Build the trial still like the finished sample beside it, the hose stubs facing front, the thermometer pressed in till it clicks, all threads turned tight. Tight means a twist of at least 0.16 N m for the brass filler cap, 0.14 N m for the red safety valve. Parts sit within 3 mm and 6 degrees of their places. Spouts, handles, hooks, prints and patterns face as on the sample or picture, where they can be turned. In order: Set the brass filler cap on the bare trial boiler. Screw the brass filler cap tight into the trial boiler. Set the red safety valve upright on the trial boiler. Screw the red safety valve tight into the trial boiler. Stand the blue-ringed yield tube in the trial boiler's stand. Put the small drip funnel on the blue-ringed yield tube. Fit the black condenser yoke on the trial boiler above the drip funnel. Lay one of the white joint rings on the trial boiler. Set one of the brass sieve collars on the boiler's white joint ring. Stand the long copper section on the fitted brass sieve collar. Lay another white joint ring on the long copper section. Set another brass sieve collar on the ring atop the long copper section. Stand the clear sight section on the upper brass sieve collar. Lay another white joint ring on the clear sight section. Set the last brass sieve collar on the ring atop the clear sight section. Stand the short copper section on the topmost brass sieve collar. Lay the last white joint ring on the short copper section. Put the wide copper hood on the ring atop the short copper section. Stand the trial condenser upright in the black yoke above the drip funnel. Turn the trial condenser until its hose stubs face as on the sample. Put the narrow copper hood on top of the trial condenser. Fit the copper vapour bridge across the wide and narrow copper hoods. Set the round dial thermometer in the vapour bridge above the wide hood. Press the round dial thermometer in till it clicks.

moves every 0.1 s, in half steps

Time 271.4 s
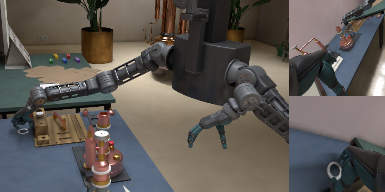C520 R353712676504600503407502536038t515511613i515583615m506544575r490540566e457652705 L563649538500600499599500484096t515512623i521394624m504394625r487393622e657650554

R500516500
R500506500
hold
hold
R502506500t501505493i501495493
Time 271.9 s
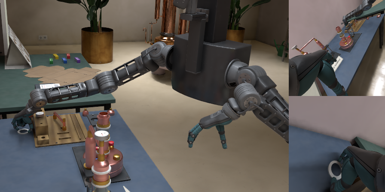C520 R353714676504600503407502536037t515511613i515583614m506544575r490540566e457653704 L563649538500600499599500484096t515512623i521394624m504394625r487393622e657650554

R502510500
R500508500t501504495i501496495
Rt499501503i500496502m500500499
Rt499503503i501493502m500500497r500500498
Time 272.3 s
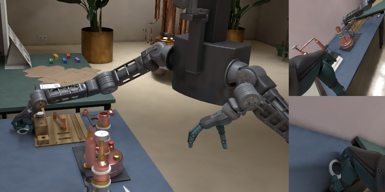C520 R353715676504600503407502536033t516514608i515580609m506544575r490540566e457653703 L563649538500600499599500484096t515512623i521394624m504394625r487393622e657650554

R502500500t499506499i501493498r500500497
R504498500t500506497i501495497m500500497
R504492500
R500476500
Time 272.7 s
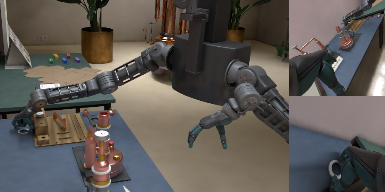C520 R354714676504600503407502536033t516514609i516580609m506544571r490540563e457653704 L563649538500600499599500484096t515512623i521394624m504394625r487393622e657650554

R498466500t500507499i501492498m500500498r500501499
R498464500
R500470500t500508498i501491497r500501498
R500482500
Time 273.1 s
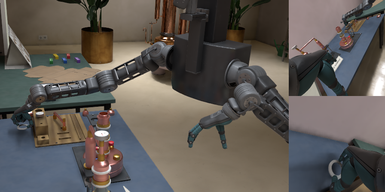C520 R354707676504600503407502536033t516514609i515580609m506544569r490541562e457652706 L563649538500600499599500484096t515512623i521394624m504394625r487393622e657650554

Rt500510498i502490497m500500499r500500498
hold
Rt500511498i502488497m500500498
R502496500
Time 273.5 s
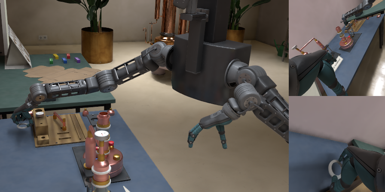C520 R353706676504600503407502536033t516514609i516580609m506544568r490541560e457651706 L563649538500600499599500484096t515512623i521394624m504394625r487393622e657650554

R506478496500498500500t500513497i501487496m500500498r500501499
R512458492500496500500
R516442487500494500500t500514497i502486496r500501499e497488528
R519432483500492500500
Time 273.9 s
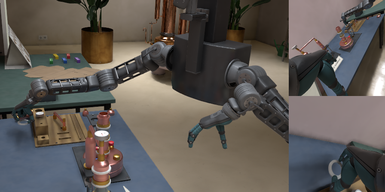C520 R356699674503600503406502533033t516514609i515580609m506544566r490542559e457651710 L563649538500600499599500484096t515512623i521394624m504394625r487393622e657650554

R523414481500490500500t500516496i502484495m500501499r500500499
R531400475500488498500
R537394469500486498500
R541394466500486500500t500518495i503482494m500500498r500500498
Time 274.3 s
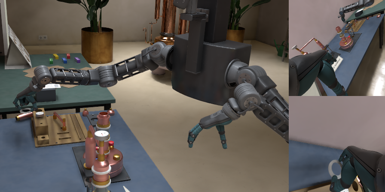C520 R362680669503600504403502526033t516514609i515580609m506545565r490542558e456647715 L563649538500600499599500484096t515512623i521394624m504394625r487393622e657650554

R547398462500484500500
R553404458500482498500
R558414450500478498500
R566424444500474498500e492484500
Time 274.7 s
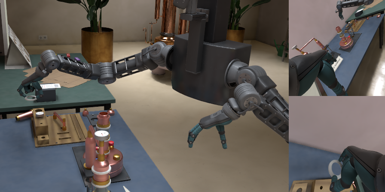C520 R372660660503600504401502513033t516515609i516580609m506545563r490542556e455644717 L563649538500600499599500484096t515512623i521394624m504394625r487393622e657650554

R576438437500470500500
R582450433500468500500
R587466429500464498500
R589474427500462498500
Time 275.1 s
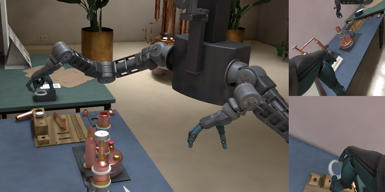C520 R389649647501600505400502490033t516515609i516580609m506545563r490542556e454643716 L563649538500600499599500484096t515512623i521394624m504394625r487393622e657650554

R589482427500462498500
R589484429500460498500
R588486431500460498500
R584484433500460500500
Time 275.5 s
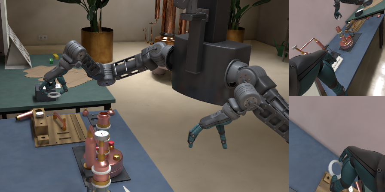C520 R407646632500600506407502463033t516515609i516580609m506545563r490542556e454645712 L563649538500600499599500484096t515512623i521394624m504394625r487393622e657650554

R582486433500460500500
R580484433500460498500
R578484435500460498500
R578484437500460498500
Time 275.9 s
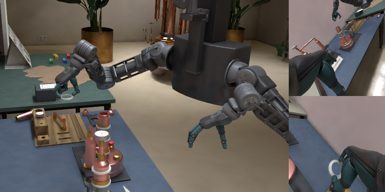C520 R423643619499600506421503438033t516515609i516580609m506545563r490542556e454647704 L563649538500600499599500484096t515512623i521394624m504394625r487393622e657650554

R576486439500460500500
R576486441500460500500
R576486441500460500500
R576490443500460498500
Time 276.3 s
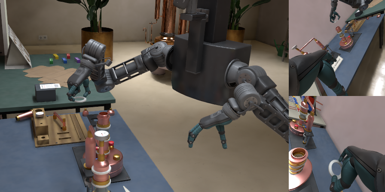C520 R439640606497600506442503419033t516515609i516580609m506545563r490542556e454648694 L563649538500600499599500484096t515512623i521394624m504394625r487393622e657650554

R578494445500458498500
R578496447500460498500
R580502451500462500500
R576506457498464500500
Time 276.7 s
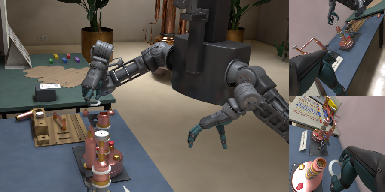C520 R455639595496600505467504406033t516515609i516580609m506545563r490542556e455648684 L563649538500600499599500484096t515512623i521394624m504394625r487393622e657650554

R559508472498472500500
R539506483500482498500
R520504493
hold
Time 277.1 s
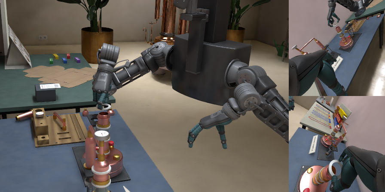C520 R464640591495600504481503402033t516515609i516580609m506545563r490542556e457650680 L563649538500600499599500484096t515512623i521394624m504394625r487393622e657650554

hold
hold
R498508500t499518494i503482495r499501499
R498518500
R498526500
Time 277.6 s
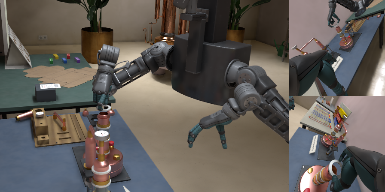C520 R464642591496600504481504402033t516515609i516581609m506545563r489543555e457650681 L563649538500600499599500484096t515512623i521394624m504394625r487393622e657650554

R500528500
R500524500i503480493
R500518500
R498514498
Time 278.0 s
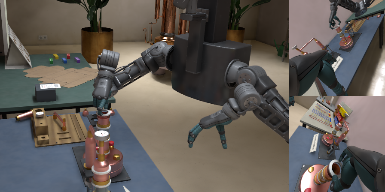C520 R464647591495600504481503402032t516516609i515581609m506545563r489543555e458653683 L563649538500600499599500484096t515512623i521394624m504394625r487393622e657650554

R498516500
R500516500
R500514500500500502500
R500508500
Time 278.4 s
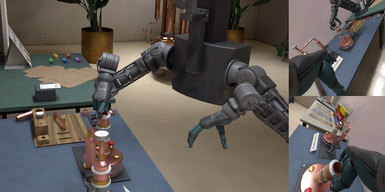C520 R464650591495600504481503402032t516516609i515581609m506545563r489543555e459654684 L563649538500600499599500484096t515512623i521394624m504394625r487393622e657650554

R500504500
hold
hold
Rt499509498i502490498
Rt500501500i500499500
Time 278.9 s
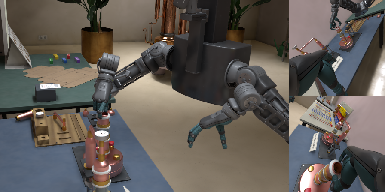C520 R464650591494600504481503402033t516515609i516581609m506545563r489543555e459654684 L563649538500600499599500484096t515512623i521394624m504394625r487393622e657650554

Rt500499502i500502503
Rt499497507i499505507
Rt499497508i499505508
Rt500498505
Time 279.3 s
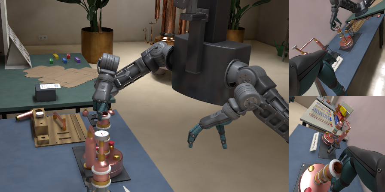C520 R464651591495600504481503402039t515512616i514586617m506545563r489543555e459654685 L563649538500600499599500484096t515512623i521394624m504394625r487393622e657650554

Ri500501502m500500501r500499501
Rt501498500i501500501m500499505r500499505
R500494500t500497500m500500506r501498507
R500486500i500499500m500500506r501498507
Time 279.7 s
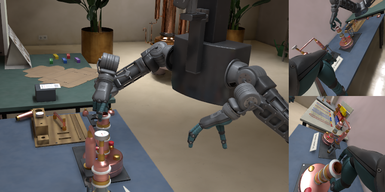C520 R464650591495600505481503402041t516510617i515586618m506544568r490541561e459654684 L563649538500600499599500484096t515512623i521394624m504394625r487393622e657650554

R500472500i500499500m500500506r500499505
R498456498r500499503
R498452498t499499500r500500502
R498462500m500500501
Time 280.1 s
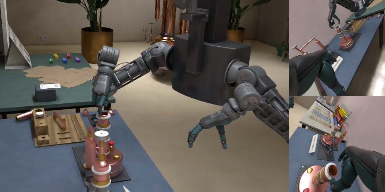C520 R464642590495600504481503402041t515509617i515586618m506544573r490540565e457651681 L563649538500600499599500484096t515512623i521394624m504394625r487393622e657650554

R500480502r500500501
R500492500
hold
hold
Rt501499501i500501501m500500501
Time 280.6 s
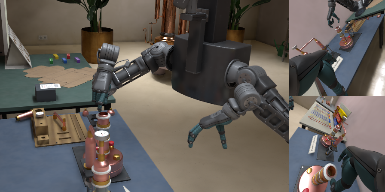C520 R464640590495600504481503402042t515508617i515586618m506544574r490540566e457649679 L563649538500600499599500484096t515512623i521394624m504394625r487393622e657650554

Rt501495504i502506504m500501512
Rt503489507i505513507m499514535
Rt500484505i506513505m499544547
Rt499486502i506510502m501557536
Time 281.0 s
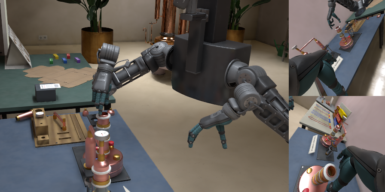C520 R464640591495600504481503402077t516494624i520600625m505571619r490540566e457649679 L563649538500600499599500484096t515512623i521394624m504394625r487393622e657650554

Rt501491499i504507499m502547514
Rt499496499m501524501
hold
hold
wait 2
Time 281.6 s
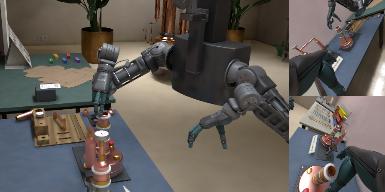C520 R464640591495600504481503402096t515488623i523602626m506606625r490540566e457649679 L563649538500600499599500484096t515512623i521394624m504394625r487393622e657650554

hold
R501496514498500500500t500506502i501499500m500496500
R497494532t500518502i501490500m500488500
R486494559500498500500m500487500e488496558
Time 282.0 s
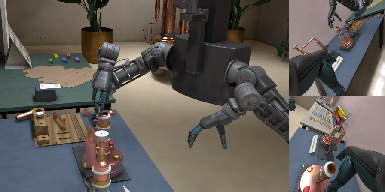C520 R464639595495600503481502402082t515499625i524594627m506598625r490540566e456650682 L563649538500600499599500484096t515512623i521394624m504394625r487393622e657650554

R475494581500496500500m500488500e477478595
R462496597500496500500t500507499i500493499m500489500e482478617
R452502604500496498500i500497499m500495500e497486626
R448512606i500496500m500495500e513492628
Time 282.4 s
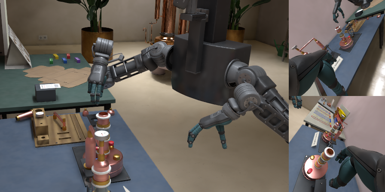C520 R457639612495600503484502401064t515509624i524587625m506587625r490540566e454646704 L563649538500600500599500484096t515512623i521394624m504394625r487393622e657650554

R450520604500496498500t500504500m500498500e525492629
R456524602500496498500t501510500i499495501m500495500r500500498e537492625
R462528599500496498500t500499500i500498500m500499500r500500501e546498612
R472532597r500500501e557514592
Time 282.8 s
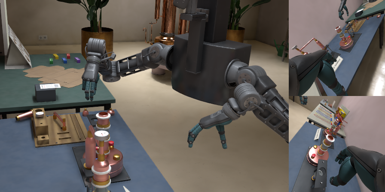C520 R447644635496600502487501401056t515513624i524584626m506583625r490540566e461645729 L563649538499600500599500484096t515512623i521394624m504394625r487393622e657650554

R481534593500496498500r500500501e567538570
R487536595e576556549
R492544600500498498500
R498548608502498500500
